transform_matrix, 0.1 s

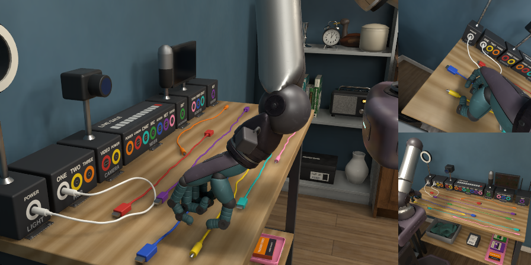R 389 227 834, 1 19 -98, 100 -2 0, 11, tips 17 28 106, 17 65 108, 7 43 74, -10 40 66, -21 39 59. Base. Camera 184 776 1196, 33 -89 -32, -94 -35 0
matrix: 0.023 1.000 0.006 0.389 0.982 -0.023 0.186 0.227 0.186 0.001 -0.983 0.834; gripper: 0.011; thumb: 0.017 0.028 0.106; index: 0.017 0.065 0.108; middle: 0.007 0.043 0.074; ring: -0.010 0.040 0.066; little: -0.021 0.039 0.059
base: 0.000 0.000 0.000

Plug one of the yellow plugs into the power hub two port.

matrix: 0.002 1.000 -0.001 0.388 0.982 -0.002 0.189 0.227 0.189 -0.002 -0.982 0.831; middle: 0.007 0.044 0.074; little: -0.022 0.039 0.059
